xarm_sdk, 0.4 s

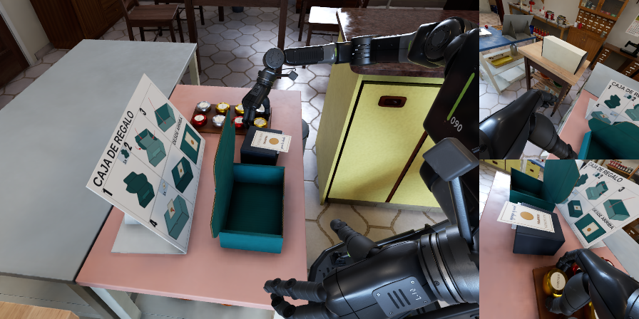R 444 -413 28, -9 11 -99, 75 66 1, 61, tips 15 9 124, 24 85 126, 6 84 125, -10 40 66, -21 39 60. L 439 247 336, 33 -65 -68, -76 -61 21, 96, tips 15 12 123, 21 -106 124, 4 -106 125, -13 -107 122, -28 -104 102. Base. Camera 523 415 687, -1 -70 -71, -100 3 -2
right.set_servo_cartesian([443.7, -413.3, 28.3, 179.5, -8.0, 131.4])
right.set_gripper_position(539)
right.move_thumb(15.2, 8.9, 124.3)
right.move_index(23.6, 85.4, 125.6)
right.move_middle(6.0, 84.2, 125.3)
right.move_ring(-9.9, 40.1, 66.4)
right.move_little(-21.5, 38.6, 59.5)
left.set_servo_cartesian([439.4, 246.7, 336.4, 162.9, -44.5, -39.3])
left.set_gripper_position(850)
left.move_thumb(15.0, 12.0, 123.1)
left.move_index(21.1, -105.6, 124.2)
left.move_middle(4.0, -106.2, 125.3)
left.move_ring(-12.6, -106.9, 121.5)
left.move_little(-28.1, -104.4, 102.2)
base.move(0.0, 0.0, 0.0)

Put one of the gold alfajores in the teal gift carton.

right.set_servo_cartesian([443.4, -413.8, 30.0, 179.7, -8.1, 131.4])
right.set_gripper_position(446)
right.move_thumb(15.3, 12.7, 124.4)
right.move_index(23.6, 78.7, 125.6)
right.move_middle(6.4, 79.4, 125.4)
right.move_ring(-9.9, 40.2, 66.6)
right.move_little(-21.2, 38.5, 59.4)
left.set_servo_cartesian([439.3, 246.5, 336.6, 162.9, -44.5, -39.2])
